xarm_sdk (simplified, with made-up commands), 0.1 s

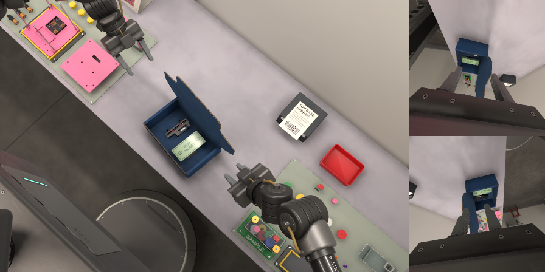R 437 -164 220, 10 60 -79, -98 17 0, 34. L 512 263 221, -11 -61 -79, 98 -18 0, 65. Base. Camera 262 -212 1222, 20 17 -97, 64 -77 -1
right.set_servo_cartesian([436.5, -164.2, 220.4, 179.7, 37.8, -100.2])
right.set_gripper_position(265)
left.set_servo_cartesian([511.9, 263.2, 221.0, -179.9, 38.0, 79.8])
left.set_gripper_position(504)
base.move(0.0, 0.0, 0.0)

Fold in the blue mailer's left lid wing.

right.set_servo_cartesian([449.1, -151.5, 225.0, 179.8, 40.3, -100.1])
left.set_servo_cartesian([526.6, 259.8, 217.9, -179.9, 38.0, 79.8])
left.set_gripper_position(388)
base.move(0.1, 0.0, 0.0)
